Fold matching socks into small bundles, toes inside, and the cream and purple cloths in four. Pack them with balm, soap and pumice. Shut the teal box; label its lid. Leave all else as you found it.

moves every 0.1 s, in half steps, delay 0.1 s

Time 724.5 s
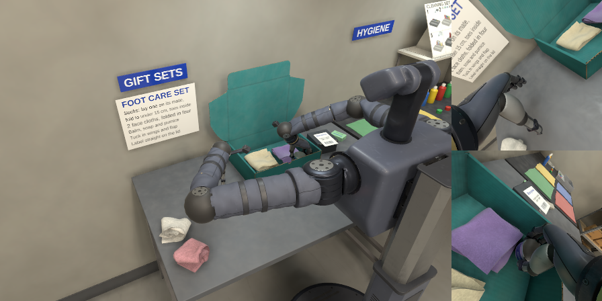C535 R579737567499600500590500543048t515519624i521580625m504583625r487578622l473578609e627656539 L484709504499600500527500404096t515513623i521394624m504394625r487393621l473399604e475649402

R499522502
R499516502
R499512502t501519496i499490499m500491499l500499500
R499508502
hold
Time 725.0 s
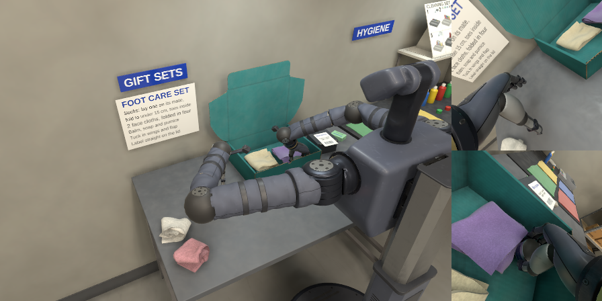C535 R579743568499600500590500543048t515519624i521580625m504583625r487578622l473578609e626660538 L484709504499600500527500404096t515513623i521394624m504394625r487393621l473399604e475649402

hold
hold
hold
Rr501497500
R500498500499502497500t500514498i500492499m501493499r501498500l500501500
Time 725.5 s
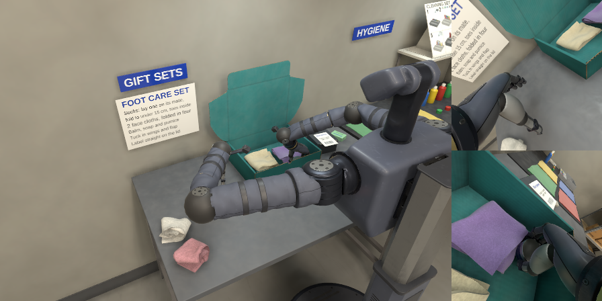C535 R579744568499600500590500544048t516519624i521580625m503583625r487578622l473577609e625661538 L484709504499600500527500404096t515513623i521394624m504394625r487393621l473399604e475649402

Rt500502500i500498500m501497500r500503500l500505500
R500500500500500500500t499494500i500502500m501499500r500505500
R500500500t499493500i500503500r500505500l500507500
R500500500t500490500i500506500m500502500r500506500
Rt500494500i500504500r500503500l500504500
